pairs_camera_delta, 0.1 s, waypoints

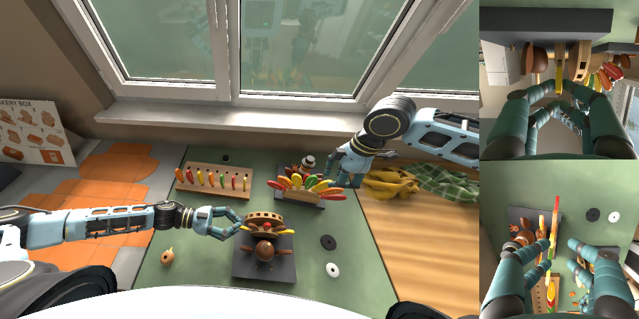R 291 57 483, 0 63 78, -9 77 -63, 24, tips 19 -20 131, 19 20 131, -19 20 131, -19 -20 131. L -10 206 504, 98 17 9, 8 -78 62, 3, tips 19 9 130, 19 -10 130, -19 -4 130, -19 6 130. Base. Camera 631, 0 -63 -78

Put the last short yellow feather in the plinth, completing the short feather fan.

R: rotation rx=+0.2 ry=-0.2 rz=+0.0 grip=+1 thumb thumb_x=+0 thumb_y=+0 thumb_z=+0 index index_x=+0 index_y=+1 index_z=+0 middle middle_x=+0 middle_y=+0 middle_z=+0 ring ring_x=+0 ring_y=+0 ring_z=+0 | L: position x=+13 y=+5 z=+7 rotation rx=-0.6 ry=+1.0 rz=+0.6 grip=-3 thumb thumb_x=+0 thumb_y=-13 thumb_z=-6 index index_x=+0 index_y=+22 index_z=-12 middle middle_x=+0 middle_y=+19 middle_z=-11 ring ring_x=+0 ring_y=-20 ring_z=-11 | base forward=+1 left=+0 turn_left=+0.0
